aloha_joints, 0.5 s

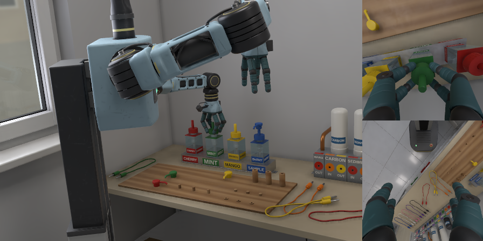R joints 109 21 -88 98 109 -96 -12, 411 -17 1257, 0 0 -100, 0 100 0, 112, tips 19 -66 131, 19 66 131, -19 66 131, -19 -66 131. L joints 2 60 8 65 59 -87 -77, 367 628 958, -1 -1 -100, -62 79 0, 23, tips 19 19 130, 19 -20 131, -19 -20 130, -19 19 131. Torso joints 858. Base. Camera 112 -1282 1482, 6 97 -24, 99 -8 -8
[0.041, 1.048, 0.144, 1.134, 1.024, -1.515, -1.350, 0.21, 0.019, 0.019, 0.130, 0.019, -0.020, 0.131, -0.019, -0.020, 0.130, -0.019, 0.019, 0.131, 1.906, 0.369, -1.531, 1.708, 1.904, -1.684, -0.206, 1.00, 0.019, -0.066, 0.131, 0.019, 0.066, 0.131, -0.019, 0.066, 0.131, -0.019, -0.066, 0.131, 0.858, 0.000, 0.000, 0.000]

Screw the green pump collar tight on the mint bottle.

[0.033, 1.133, 0.022, 1.127, 1.149, -1.443, -2.472, 0.07, 0.019, 0.012, 0.129, 0.020, -0.010, 0.127, -0.018, -0.007, 0.126, -0.018, 0.008, 0.127, 1.906, 0.367, -1.531, 1.706, 1.904, -1.685, -0.206, 1.00, 0.019, -0.066, 0.131, 0.019, 0.066, 0.131, -0.019, 0.066, 0.131, -0.019, -0.066, 0.131, 0.857, 0.000, 0.000, 0.000]
